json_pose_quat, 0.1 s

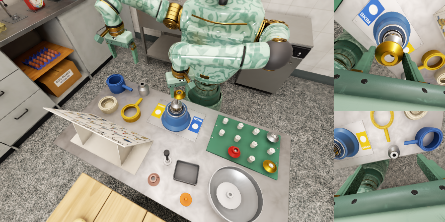R 440 -333 324, -1 1 -100, 0 -100 -1, 110. L 464 -48 224, 0 0 -100, 59 -81 -1, 56. Base. Camera 901 115 758, -50 -27 -82, -42 90 -4
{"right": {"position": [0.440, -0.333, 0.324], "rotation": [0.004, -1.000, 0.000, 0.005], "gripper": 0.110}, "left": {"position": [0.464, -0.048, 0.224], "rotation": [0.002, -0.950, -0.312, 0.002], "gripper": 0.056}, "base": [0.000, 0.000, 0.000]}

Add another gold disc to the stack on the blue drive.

{"right": {"position": [0.440, -0.332, 0.324]}, "left": {"position": [0.464, -0.060, 0.222], "rotation": [-0.002, -0.950, -0.312, -0.001], "gripper": 0.047}}
